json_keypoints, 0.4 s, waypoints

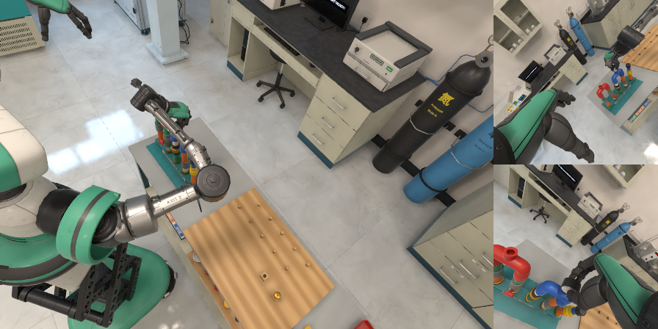R 477 -215 322, 2 -2 -100, 81 -58 3, 16, tips 15 30 124, 24 61 126, 6 61 126, -10 43 56, -22 42 51. L 481 133 565, 0 0 -100, -62 78 0, 96, tips 15 12 123, 21 -106 124, 4 -106 125, -13 -107 122, -28 -104 102. Base. Camera -155 -541 1111, 57 4 -82, 27 -95 15
{"right": {"points": [473.9, -212.8, 442.1, 462.2, -204.9, 321.6, 491.3, -225.9, 322.7], "thumb": [14.7, 29.9, 124.5], "index": [24.2, 61.0, 125.7], "middle": [6.5, 60.8, 125.7], "ring": [-9.7, 43.3, 55.7], "little": [-22.2, 41.9, 50.9]}, "left": {"points": [480.5, 132.6, 685.0, 444.5, 178.1, 565.0, 516.6, 87.2, 565.0], "thumb": [15.1, 12.0, 123.1], "index": [21.1, -105.7, 124.2], "middle": [4.0, -106.2, 125.3], "ring": [-12.5, -106.9, 121.5], "little": [-28.1, -104.4, 102.2]}, "base": [0.0, 0.0, 0.000]}

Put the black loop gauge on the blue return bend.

{"right": {"points": [473.4, -212.8, 455.6, 457.4, -201.9, 334.9, 495.3, -229.2, 336.5], "thumb": [14.7, 24.5, 124.5], "index": [24.3, 67.1, 125.6], "middle": [6.5, 67.3, 125.7], "ring": [-9.9, 42.6, 55.8], "little": [-22.1, 41.9, 52.5]}, "left": {"points": [480.2, 132.6, 685.1, 444.2, 178.1, 565.1, 516.3, 87.2, 565.1]}}
